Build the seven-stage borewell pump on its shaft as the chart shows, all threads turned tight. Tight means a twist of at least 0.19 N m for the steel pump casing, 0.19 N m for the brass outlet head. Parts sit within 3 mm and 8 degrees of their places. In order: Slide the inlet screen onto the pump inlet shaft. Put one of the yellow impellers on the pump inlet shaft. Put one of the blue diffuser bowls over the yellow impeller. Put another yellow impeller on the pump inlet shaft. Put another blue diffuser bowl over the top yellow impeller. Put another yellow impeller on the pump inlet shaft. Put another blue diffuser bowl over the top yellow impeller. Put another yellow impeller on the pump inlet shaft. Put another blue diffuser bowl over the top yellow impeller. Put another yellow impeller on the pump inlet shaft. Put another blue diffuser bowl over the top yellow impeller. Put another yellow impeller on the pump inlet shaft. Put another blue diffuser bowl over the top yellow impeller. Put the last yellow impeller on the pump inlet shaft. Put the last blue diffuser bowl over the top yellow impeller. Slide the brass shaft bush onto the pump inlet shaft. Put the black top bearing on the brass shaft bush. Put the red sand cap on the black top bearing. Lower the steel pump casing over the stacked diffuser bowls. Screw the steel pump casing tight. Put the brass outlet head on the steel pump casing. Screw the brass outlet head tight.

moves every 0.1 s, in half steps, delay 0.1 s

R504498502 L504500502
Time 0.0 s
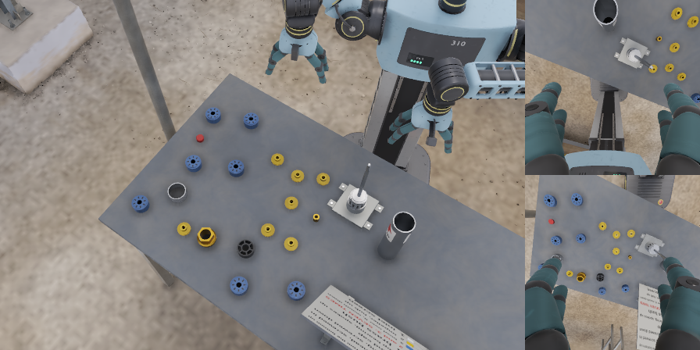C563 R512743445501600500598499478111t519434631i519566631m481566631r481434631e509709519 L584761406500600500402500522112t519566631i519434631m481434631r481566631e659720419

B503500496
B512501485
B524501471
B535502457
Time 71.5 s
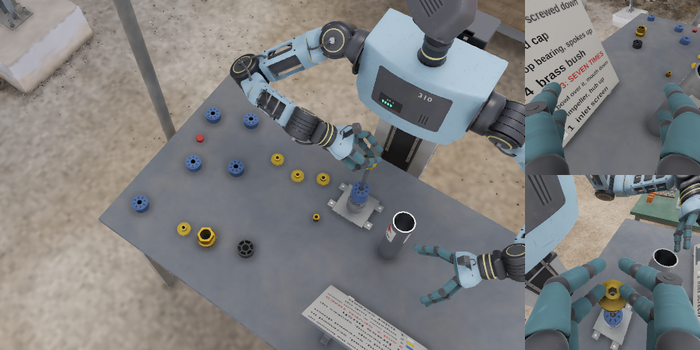C563 R561789409585550485482501402012t519486631i519514631m481515631r481485631e481791480 L590814338413550502502500600112t519566631i519434631m481434631r481566631e684806395

R502528503
R499530503m500486495
R499530503r500514495
R501530502
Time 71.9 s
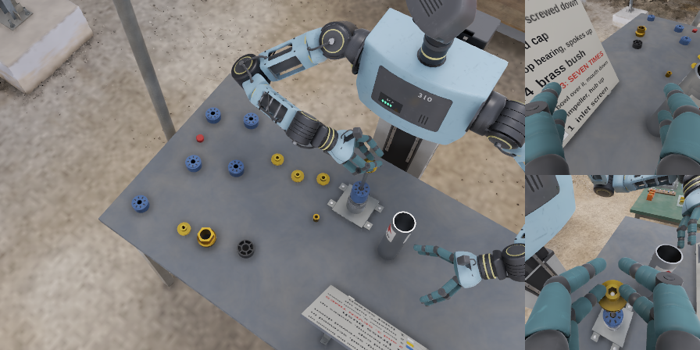C563 R562794409585550485482501402012t519486631i519514631m481515631r481485631e481792481 L590814338413550502502500600112t519566631i519434631m481434631r481566631e684806395

R501530502
R501530502m500486494r500514494
R501530502
R501532502r500515494
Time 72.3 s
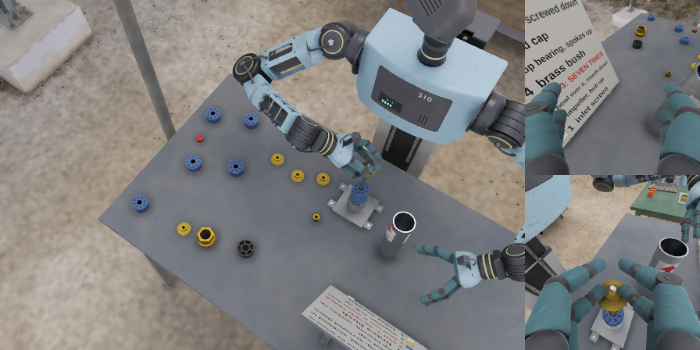C563 R562799409585550485482501402012t519486631i519514631m481515631r481484631e482794483 L590814338413550502502500600112t519566631i519434631m481434631r481566631e684806395

R499546503m500486494
R499562503
R502578503m500485494
R501588502
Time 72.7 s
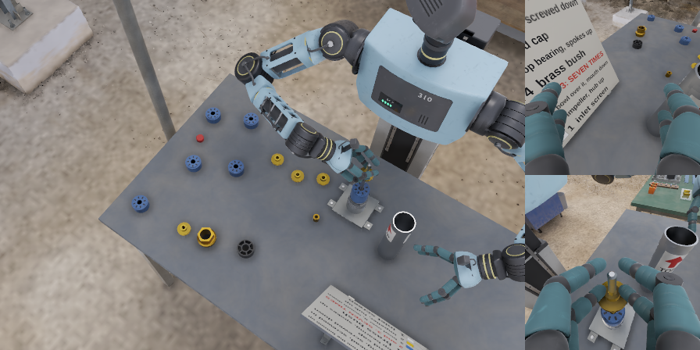C563 R562808409585550485482501402012t519486631i519514631m481515631r481484631e484796485 L590814338413550502502500600112t519566631i519434631m481434631r481566631e684806395

R502590503
R501586502r500516494e513516513
R501572502
R501552502
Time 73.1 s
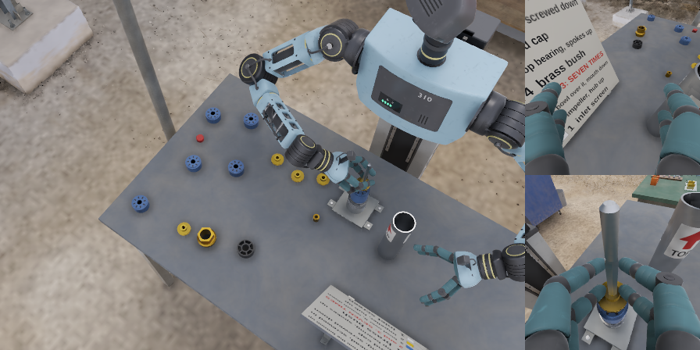C563 R562823409586549485482501402012t519486631i519514631m481515631r481485631e487800489 L590814338413550502502500600112t519566631i519434631m481434631r481566631e684806395

R501530502
hold
Rr500517494
Rm500484494
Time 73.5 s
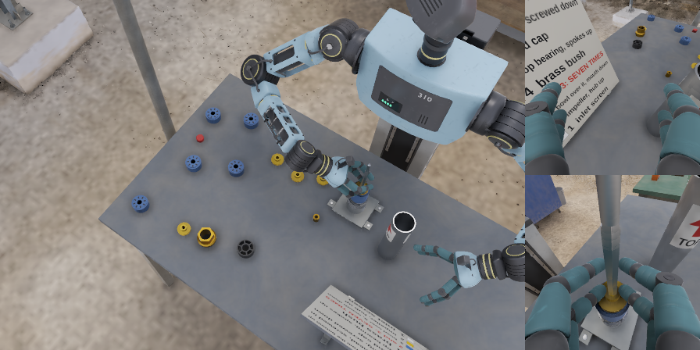C563 R562829409585550485482500402012t519486631i519514631m481515631r481485631e488801489 L590814338413550502502500600112t519566631i519434631m481434631r481566631e684806395

R499500503
Rr500517493
Rt500488500i500512500m500496496r500505495
R501500502t500476500i500524500m500511498r500490498
Rt500466500i500534500m500528500r500473500
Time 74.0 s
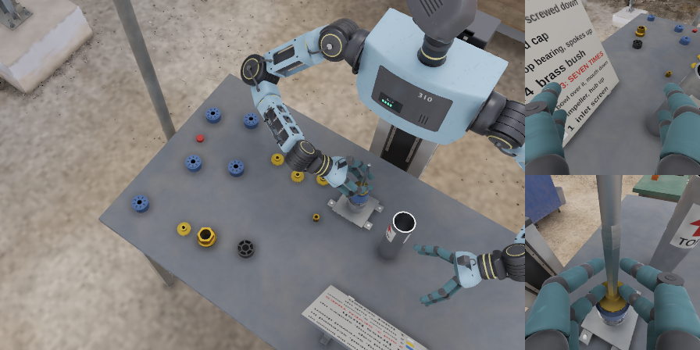C563 R562829409585550485482501402022t519480632i519519631m481516631r481484631e488801489 L590814338413550502502500600112t519566631i519434631m481434631r481566631e684806395

Rt500467500i500534500m500541500r500459500
Rt500478499r500465500
Ri500514499m500521499r500478499
hold
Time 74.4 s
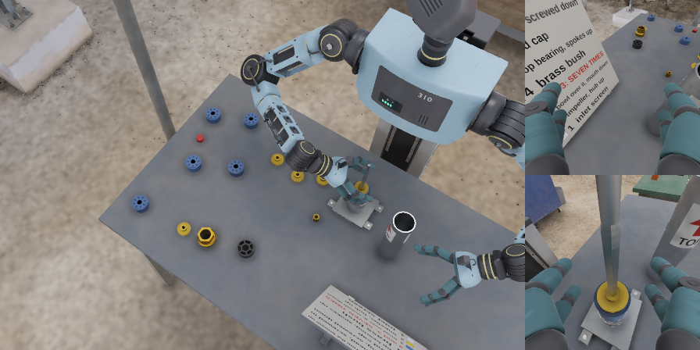C563 R562829409585550485482501402092t519445632i519553632m481552631r481449631e488801489 L590814338413550502502500600112t519566631i519434631m481434631r481566631e684806395

Rm500503500
R498500504
R493498504
R474496507
R448492511
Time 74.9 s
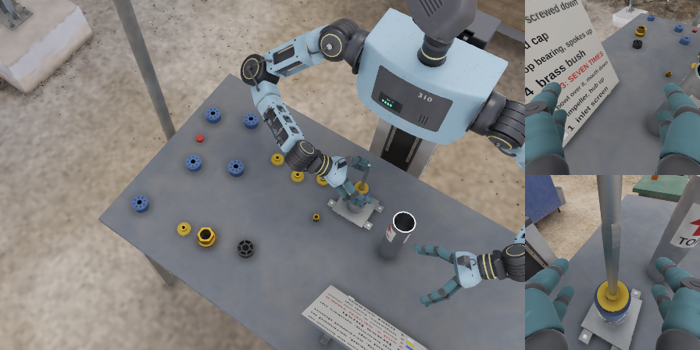C563 R562829409585550485482501402097t519443631i519557631m481557631r481443631e488801490 L590814338413550502502500600112t519566631i519434631m481434631r481566631e684806395

R424492515500502500500
R406494516500506500500
R394502515500514500500
R383516510500526500500
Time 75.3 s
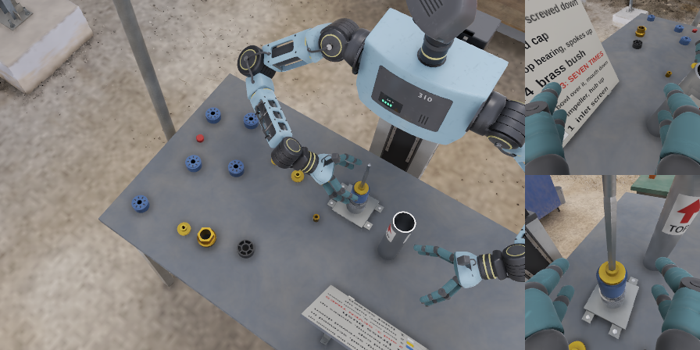C563 R550827411585550483480501402097t519443631i519557631m481557631r481443631e485796495 L590814338413550502502500600112t519566631i519434631m481434631r481566631e684806395

R380528505500536500500
R378538501500542500500
R377540500498544501500
R376542498498544501500
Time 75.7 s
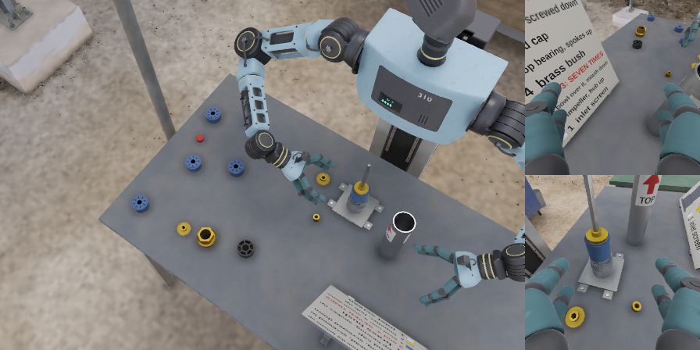C563 R529831412581550468463501407097t519443631i519557631m481557631r481443631e484788504 L590814338413550502502500600112t519566631i519434631m481434631r481566631e684806395

R376542498499544503500
R379542499501544502500
R377542500501546502500
R379540499500546500500e501494509
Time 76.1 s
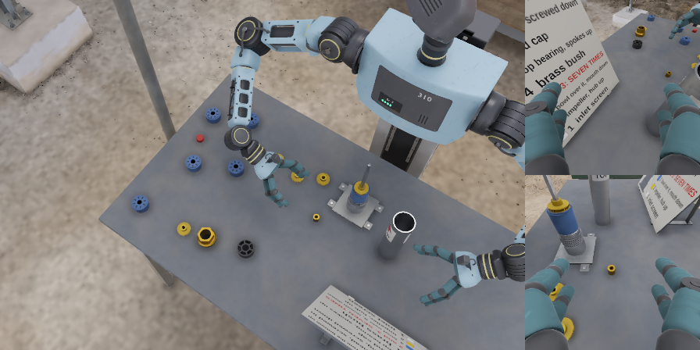C563 R507839411569550448440500420097t519443631i519557631m481557631r481443631e484784509 L590814338413550502502500600112t519566631i519434631m481434631r481566631e684806395

R379538503500546500500
R383534510500546500500
R388530521501546502500
R394524531501546502500
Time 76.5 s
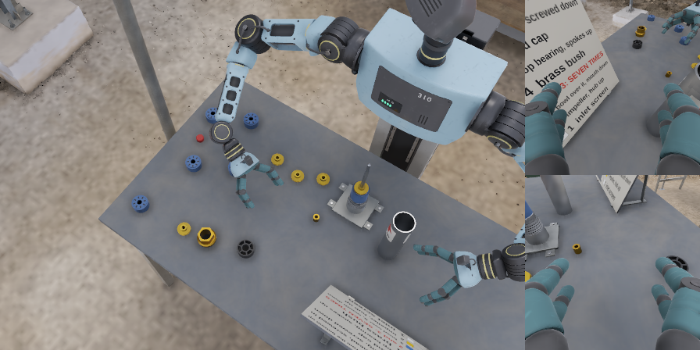C563 R488844410556549433423501436097t519443631i519557631m481557631r481443631e484784511 L590814338413550502502500600112t519566631i519434631m481434631r481566631e684806395

R399518542501548502500e513492528
R404512551500548500500e521496537
R409506562500546500500e529502543
R413500569498546501500e535504549
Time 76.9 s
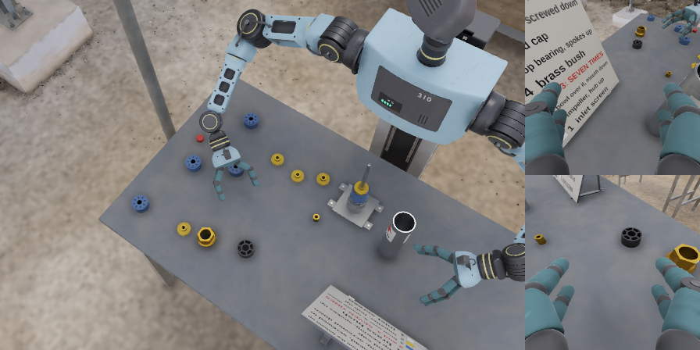C563 R469849416535550421408501460097t519443631i519557631m481557631r481443631e486782515 L590814338413550502502500600112t519566631i519434631m481434631r481566631e684806395

R418496576498546501500e547512553
R418496580500548500500e553522550
R419494584500548500500e559530545
R420494586500548500500e553524540
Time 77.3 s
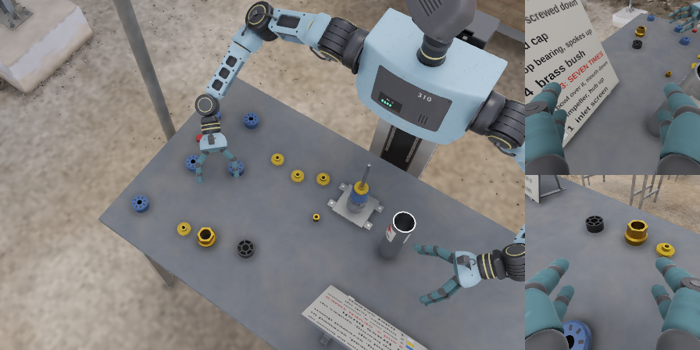C563 R451849429510550414401500489097t519443631i519557631m481557631r481443631e493784524 L590814338413550502502500600112t519566631i519434631m481434631r481566631e684806395

R422496582501546502500
R423500577501544502500e537518521
R436512559500536500500e528526506
R456528532500526500500
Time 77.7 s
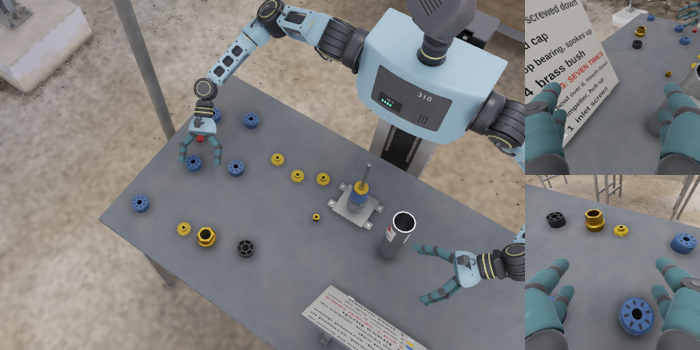C563 R436848443486550415401500516097t519443631i519557631m481557631r481443631e501787529 L590814338413550502502500600112t519566631i519434631m481434631r481566631e684806395

R478534509
R493524500500506500500
hold
hold
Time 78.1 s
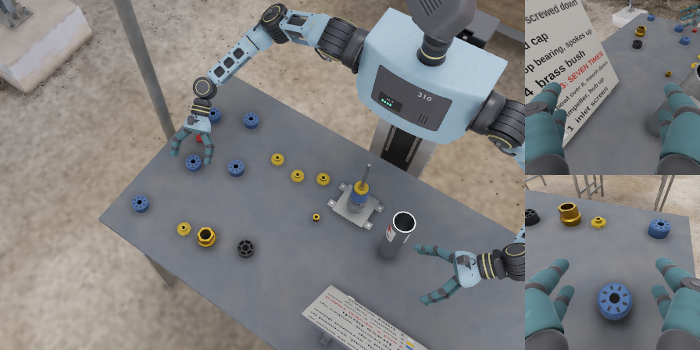C563 R430853447477550417404500527097t519443631i519557631m481557631r481443631e503792528 L590814338413550502502500600112t519566631i519434631m481434631r481566631e684806395

hold
hold
hold
R499514503t500512500i500489499m500487500r500513500
R498528504
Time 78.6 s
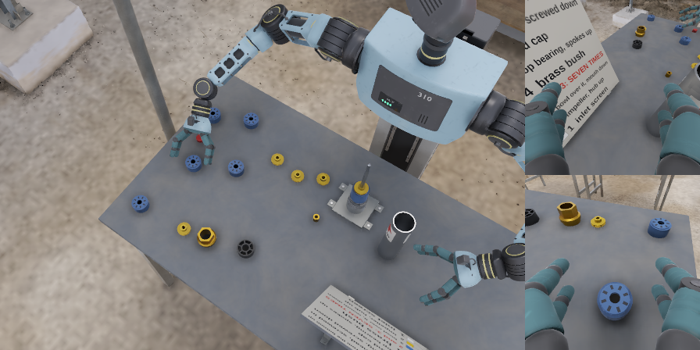C563 R430853447477550417404500527097t519443631i519557631m481557631r481443631e503792528 L590814338413550502502500600112t519566631i519434631m481434631r481566631e684806395

R499536506t500512500i500489500m500488500r500513500
R499536506t500512500i500488500m500488500r500513500
R500530504t500512500i500487500m500488500r500513500
R501524502t500512500i500488500m500488500r500512500
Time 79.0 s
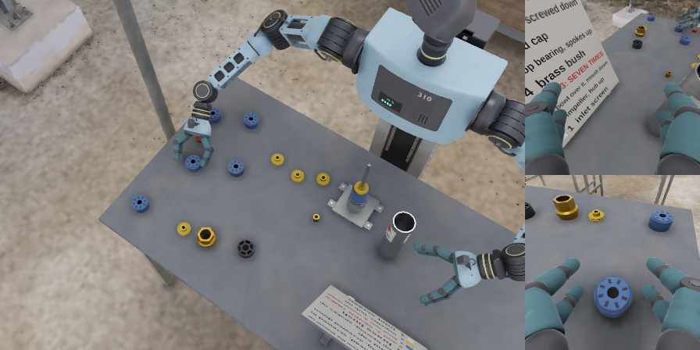C563 R430858448477550416404501527072t519457631i519545631m481544631r481457631e503796525 L590814338413550502502500600112t519566631i519434631m481434631r481566631e684806395

R503514501t500505500i500490500m500494500r500505500
Rt500505500i500495500m500495500r500505500
Rt500502500i500498500m500498500r500502500
Rt500503500i500498500m500496500r500504500
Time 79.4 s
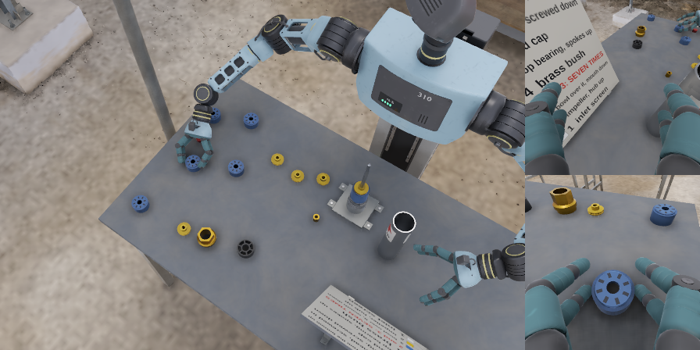C563 R430861448477550417404500527049t519467631i519533631m481534631r481467631e503798523 L590814338413550502502500600112t519566631i519434631m481434631r481566631e684806395

Rt500503500i500497500m500496500r500504500
Rr500504500
R500492500t500499500i500499500m500497500r500502500
R500482500t500499500
R503464501m500496500
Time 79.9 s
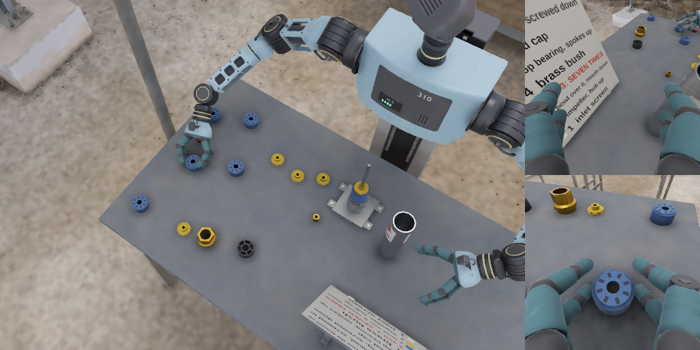C563 R430861448477550417404501527043t519470631i519530631m481533631r481468631e503798523 L590814338413550502502500600112t519566631i519434631m481434631r481566631e684806395

R507448496501498502500
R527436478500486500500m500495500r500503500e491456527
R548432460500474500500m500495499e485454521
R567430441498462501500m500495499e480456513
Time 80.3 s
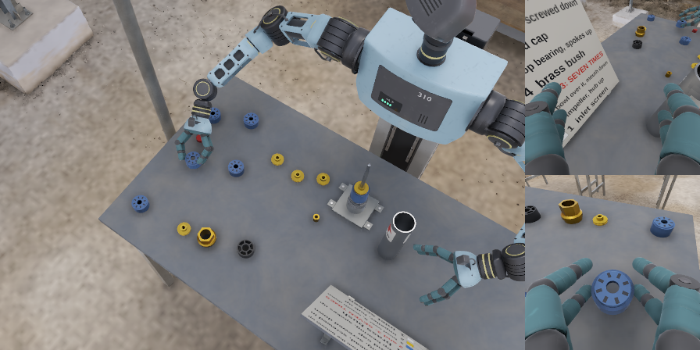C563 R431854447478550416403500526044t519470631i519530631m481533632r481468631e503793527 L590814338413550502502500600112t519566631i519434631m481434631r481566631e684806395

R578432432498456501500m500495499r500504500e476460503
R582432427500454500500m500495499r500505499e472462497
R585434428499452498500m500495499r500506499e468464490
R586432427499452498500
